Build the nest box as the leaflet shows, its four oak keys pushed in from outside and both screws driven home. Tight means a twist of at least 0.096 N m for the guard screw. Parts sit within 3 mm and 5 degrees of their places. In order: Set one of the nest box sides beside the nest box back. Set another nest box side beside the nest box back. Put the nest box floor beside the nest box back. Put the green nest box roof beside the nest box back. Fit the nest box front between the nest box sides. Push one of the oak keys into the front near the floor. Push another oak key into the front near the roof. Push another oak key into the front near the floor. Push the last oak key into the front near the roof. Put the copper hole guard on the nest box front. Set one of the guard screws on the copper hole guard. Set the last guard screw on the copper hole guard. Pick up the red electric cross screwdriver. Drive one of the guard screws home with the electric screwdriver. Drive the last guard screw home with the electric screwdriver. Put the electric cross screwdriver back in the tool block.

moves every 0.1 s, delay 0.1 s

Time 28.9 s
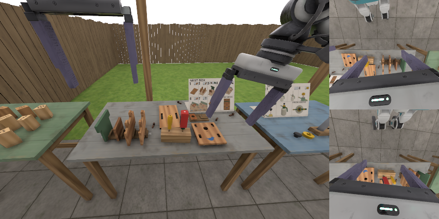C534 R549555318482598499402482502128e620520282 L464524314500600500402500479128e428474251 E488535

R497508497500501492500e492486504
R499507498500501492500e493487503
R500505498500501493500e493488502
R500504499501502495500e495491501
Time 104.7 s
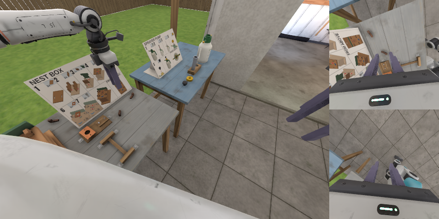C551 R584561286500600500504500400041e627505224 L438591362500600500571500430038e391518302 E517552

B525501519
R500499498 B511500509
R500499497 L500499499
L501498498
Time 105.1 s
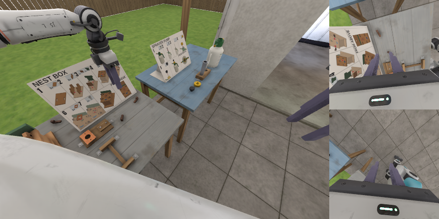C551 R584561285500600499504499400041e627505224 L438591362501600500571499430038e392518302 E517552

hold
hold
hold
hold
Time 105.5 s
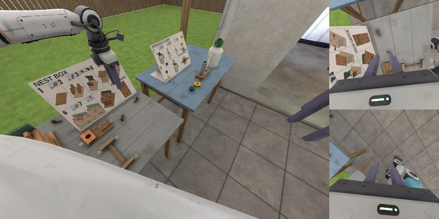C551 R585561285500600500504500400041e627506224 L438590362500600500571500430038e391518303 E517552

L502506504500498500500
L504514509500496500500
L508524515500494500500
L511531521500492500500
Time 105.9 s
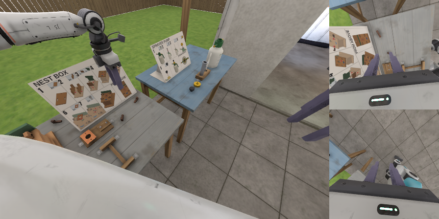C551 R585561285500600500504500400041e627506224 L440594365500600500574500433038e395520306 E517552

L512536523500490500500
L512537524500489500500
L512537524501489500500
L513536524501490500500
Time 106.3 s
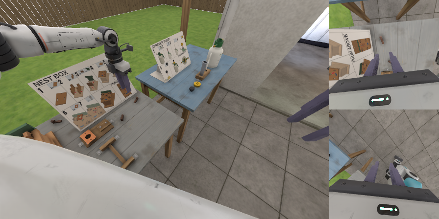C551 R585561285500600500504500400041e627506224 L444608373500600499582499443038e404525313 E517552

L513536524501490500500
L512534523501491500500
L509526518501493500500
L506517512501495500500
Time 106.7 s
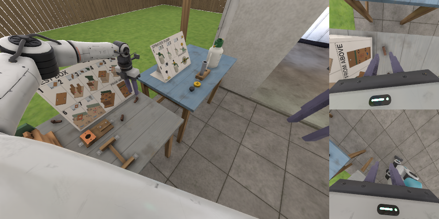C551 R585561285500600500504500400041e627506224 L450625384500600499590499457038e421537320 E517552

L503508506
hold
hold
hold
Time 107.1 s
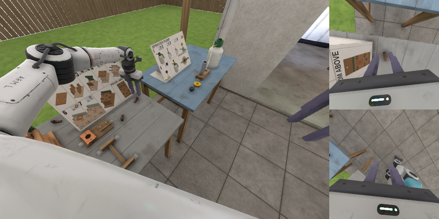C551 R585561285500600500504500400041e627506224 L451629387500600500592499460038e424539320 E517552

L500505500
L500511500
L500518500500500501500
L500521500
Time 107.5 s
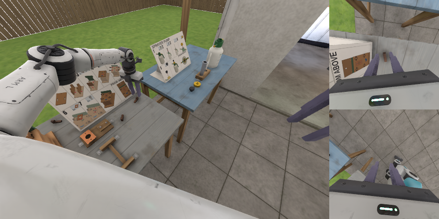C551 R585561285500600500504500400041e627506224 L451632387500600500592500460038e425541321 E517552

L500518500
L500512500
L500507500
hold
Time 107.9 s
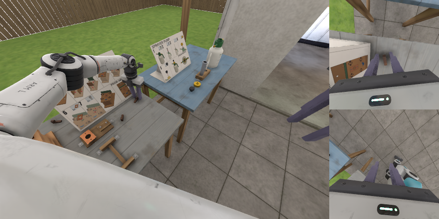C551 R585561285500600500504500400041e627506224 L451639387499600500592500460038e427545320 E517552

hold
L500499500500500500462
hold
L500500500
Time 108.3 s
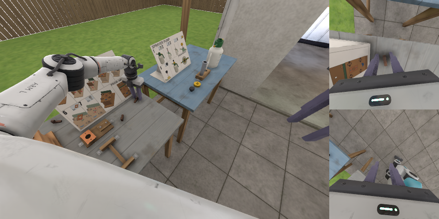C551 R585561285500600500504500400041e627506224 L451639387500600500592500460038e427545321 E517552

hold
hold
hold
hold
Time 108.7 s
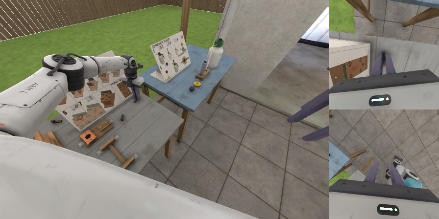C551 R585561285500600500504500400041e627506224 L451639387500600500592500460011e428545321 E517552

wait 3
L500492497501501499500
L499482493501503499500
L497474481500509500500e469473495
L496470468499514500500e461469491
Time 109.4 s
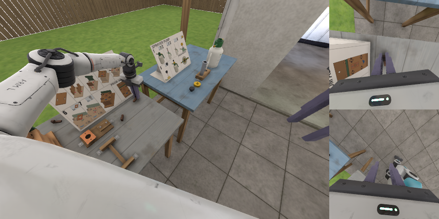C551 R585561285500600500504500400041e627506224 L451632383500600501589501454011e419538319 E517552

L496467461499517500500e458471485
L495466459499519500500e461474482
L495466458499519500500
L495465457498519500500
